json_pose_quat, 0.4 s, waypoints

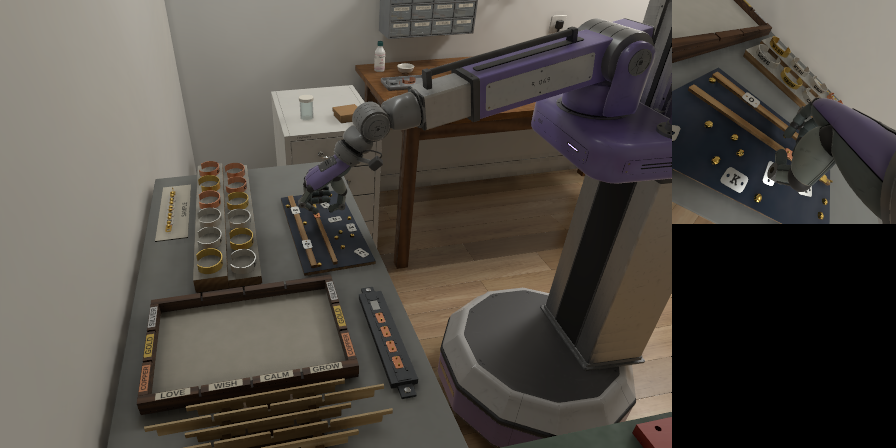R 714 102 37, 0 0 -100, 100 8 0, 7, tips 18 29 104, 18 65 105, 6 36 87, -9 31 79, -18 32 70. Base. Camera 824 1043 652, -12 -82 -56, -99 15 -1
{"arm": {"position": [0.714, 0.102, 0.037], "rotation": [0.001, -0.677, -0.736, 0.000], "gripper": 0.007, "thumb": [0.018, 0.029, 0.104], "index": [0.018, 0.065, 0.105], "middle": [0.006, 0.036, 0.087], "ring": [-0.009, 0.031, 0.079], "little": [-0.018, 0.032, 0.070]}, "base": [0.000, 0.000, 0.000]}

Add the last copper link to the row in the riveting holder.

{"arm": {"position": [0.722, 0.065, 0.022], "rotation": [-0.001, -0.677, -0.736, 0.001], "index": [0.018, 0.066, 0.105], "middle": [0.006, 0.037, 0.087], "ring": [-0.009, 0.031, 0.078]}}
